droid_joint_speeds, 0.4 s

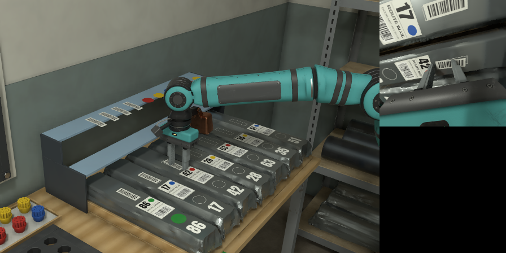R joints -11 23 77 1 81 119, 865 166 83, -3 1 -100, 95 -30 -3, 41. Camera 509 1312 782, 25 -87 -43, -95 -30 5

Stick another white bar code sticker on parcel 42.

[-0.08, -0.08, -0.06, -0.27, -0.31, 0.13, 0.63]
